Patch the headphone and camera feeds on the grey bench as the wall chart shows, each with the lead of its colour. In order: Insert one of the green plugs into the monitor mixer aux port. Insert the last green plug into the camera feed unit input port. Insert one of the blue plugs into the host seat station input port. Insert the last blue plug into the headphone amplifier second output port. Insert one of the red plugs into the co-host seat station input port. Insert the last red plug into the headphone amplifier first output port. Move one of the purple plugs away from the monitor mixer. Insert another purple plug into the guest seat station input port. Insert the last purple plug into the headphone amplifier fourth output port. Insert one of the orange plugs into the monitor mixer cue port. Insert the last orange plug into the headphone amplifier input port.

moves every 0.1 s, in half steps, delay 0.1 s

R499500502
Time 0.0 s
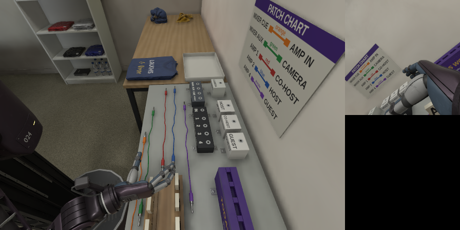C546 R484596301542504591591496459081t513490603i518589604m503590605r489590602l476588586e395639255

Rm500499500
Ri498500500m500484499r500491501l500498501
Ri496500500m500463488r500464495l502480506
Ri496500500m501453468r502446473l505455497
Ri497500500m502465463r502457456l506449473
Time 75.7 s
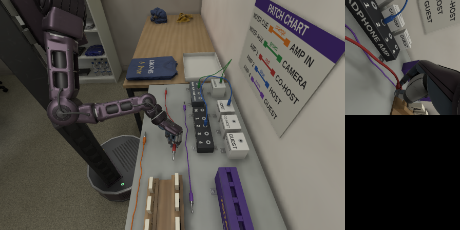C546 R499634339500590457598492482002t512528604i513548605m506536556r492534551l482533546e411587344

R564458528538512484500
R567460528540512486500m500501498r500501498
R567462528540512486500
R567466528537510486500
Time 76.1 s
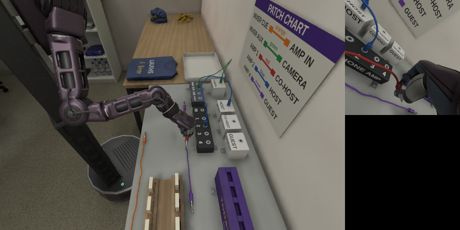C546 R512626345506598482595489472003t513527604i513548605m506537554r492534548l482534544e421589345

R567468531537510486500
R567470531537510486500r499501499l500501499
R569472529537512486500
R570474531538512484500
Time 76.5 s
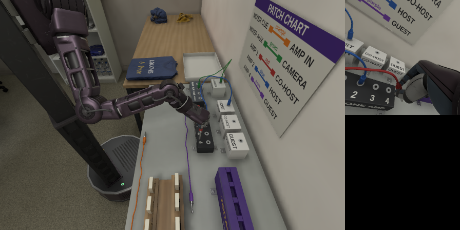C546 R526619352515599507592489462003t513527604i513548605m506537553r492535548l482535543e431590348

R570476531538510484500
R570480531537510486500
R570484531537512486500
R571488534537512486500
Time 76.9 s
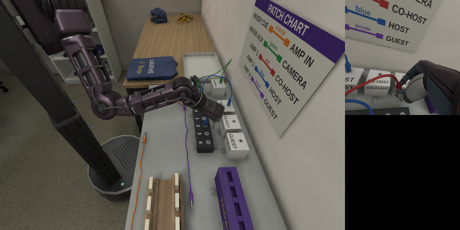C546 R541615358526591531588492453003t513527604i513548605m506537553r491535547l482535543e442591354

R571494534538512484500
R569504532537510486500
R558516526530510488500
R539526518519506492500
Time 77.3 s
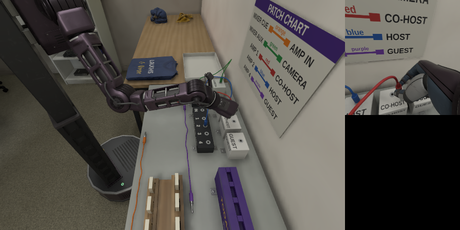C546 R556613365537577552583497444003t513527604i513548605m506537553r491535547l482535543e453590362

R518526512511504496500
hold
R499504502
hold
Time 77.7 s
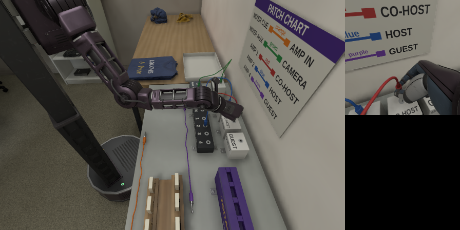C546 R561617368541570558581500442003t513527604i513548605m506537553r491535547l482535543e457589366

hold
R504502501
R510506498
R511512499
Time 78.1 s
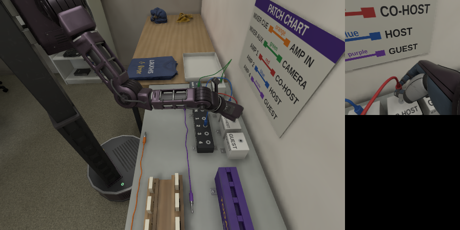C546 R562618368541571558581500441003t513527604i513548605m506537553r491535547l482535543e457589366

R508514499498500499500
R504518501
R500518500
R499514502
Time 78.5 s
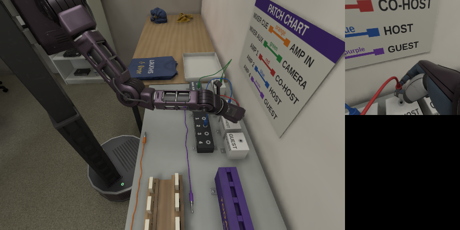C546 R564621367542571557581499442003t513527604i513548605m506537553r491535547l482535543e460588366

R499510502
R499506502
hold
hold
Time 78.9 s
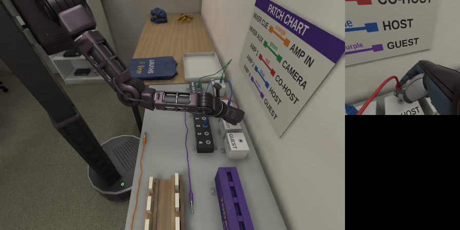C546 R564624367542571557581499442003t513527604i513548605m506537553r491535547l482535543e460588366

hold
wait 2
R496498502
hold
hold
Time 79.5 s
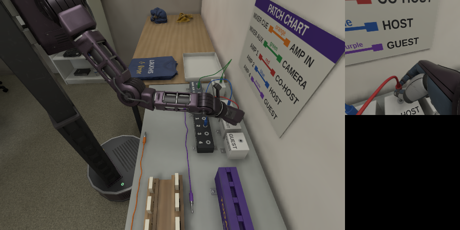C546 R564624367542571557581499442003t513527604i513548605m506537553r491535547l482535543e460588366

hold
R499508502t503523490i505478489r500501500
R499516502t503525489i505476488
R499522502
